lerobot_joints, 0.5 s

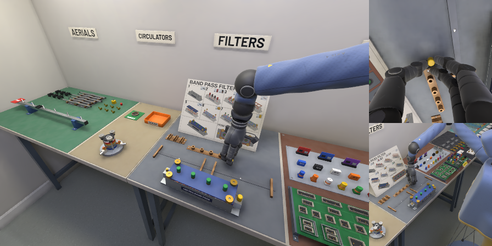R joints 113 19 -117 108 -65 17 21, 697 -4 26, -5 2 -100, -91 41 5, 8, tips 0 -17 176, 15 17 178, -15 9 178. Torso joints 595. Camera 141 25 577, 78 27 -57, 32 -95 0
{"j1.pos": 112.9, "j2.pos": 19.3, "j3.pos": -116.9, "j4.pos": 107.8, "j5.pos": -64.7, "j6.pos": 17.4, "j7.pos": 21.0, "grip.pos": 5, "thumb_x.pos": 0.0, "thumb_y.pos": -16.8, "thumb_z.pos": 176.5, "index_x.pos": 15.2, "index_y.pos": 17.2, "index_z.pos": 178.2, "middle_x.pos": -15.2, "middle_y.pos": 9.2, "middle_z.pos": 178.1, "t1.pos": 595.5}

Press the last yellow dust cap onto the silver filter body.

{"j1.pos": 112.9, "j2.pos": 19.3, "j3.pos": -116.9, "j4.pos": 107.8, "j5.pos": -64.7, "j6.pos": 17.4, "j7.pos": 21.0, "grip.pos": 0, "thumb_x.pos": 0.0, "thumb_y.pos": -11.5, "thumb_z.pos": 174.5, "index_x.pos": 15.2, "index_y.pos": 11.0, "index_z.pos": 176.1, "middle_x.pos": -15.2, "middle_y.pos": 7.1, "middle_z.pos": 176.3, "t1.pos": 595.5}
